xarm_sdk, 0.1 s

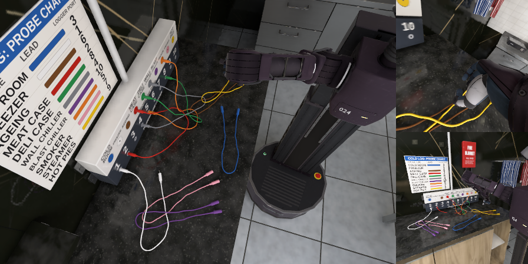R 17 -518 89, 13 -32 -94, -93 -37 0, 13, tips 14 22 90, 15 57 92, 5 37 62, -8 34 56, -18 33 50. Base. Camera 758 -249 903, -43 -25 -87, -45 89 -3
arm.set_servo_cartesian([17.4, -518.2, 88.9, -179.8, -20.3, -68.2])
arm.set_gripper_position(135)
arm.move_thumb(13.9, 21.7, 90.4)
arm.move_index(14.5, 57.5, 91.6)
arm.move_middle(5.1, 36.7, 62.3)
arm.move_ring(-8.4, 34.2, 55.6)
arm.move_little(-17.9, 32.7, 50.0)
base.move(0.0, 0.0, 0.0)

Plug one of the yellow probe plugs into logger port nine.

arm.set_servo_cartesian([12.4, -514.1, 88.5, -179.6, -20.7, -78.7])
arm.set_gripper_position(136)
arm.move_thumb(13.8, 21.1, 90.4)
arm.move_index(14.4, 57.3, 91.9)
arm.move_middle(5.1, 36.7, 62.4)
arm.move_ring(-8.5, 34.2, 55.7)
arm.move_little(-17.7, 32.7, 50.2)
base.move(0.0, 0.1, 0.0)
